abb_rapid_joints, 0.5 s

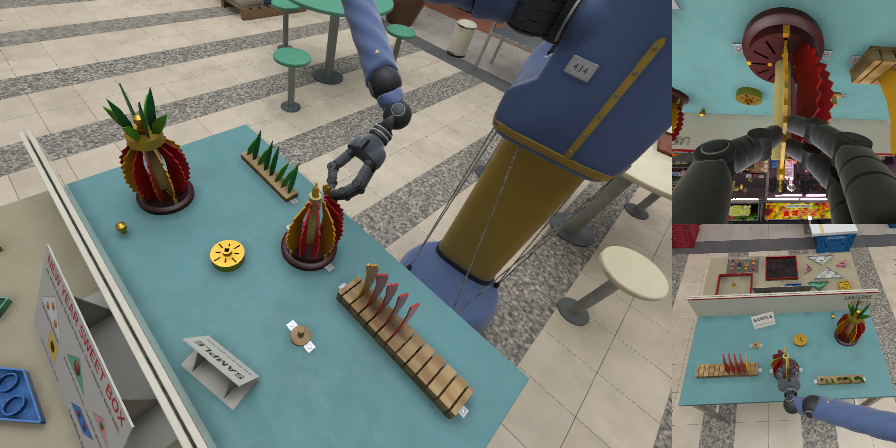R joints 90 74 -124 135 -6 -60 17, 686 -362 201, 82 -3 -58, 6 100 4, 0, tips 0 -11 176, 15 10 178, -15 10 178. Torso joints 795. Base. Camera 1217 13 813, -55 -36 -76, -67 74 13
MoveAbsJ [90.4,74.3,-123.7,135.5,-6.0,-59.8,17.1], vmax, fine, tool0;
g_MoveTo 0.0;
Set_thumb [0.0,-11.4,176.4];
Set_index [15.2,10.1,177.6];
Set_middle [-15.2,10.2,177.9];
Set_torso [795.1];
Set_base [0.0,0.0,0.0];

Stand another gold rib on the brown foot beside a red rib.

MoveAbsJ [89.5,73.9,-123.8,135.1,-4.5,-60.1,16.2], vmax, fine, tool0;
Set_thumb [0.0,-2.2,172.9];
Set_index [15.2,1.6,173.9];
Set_middle [-15.2,1.7,174.3];
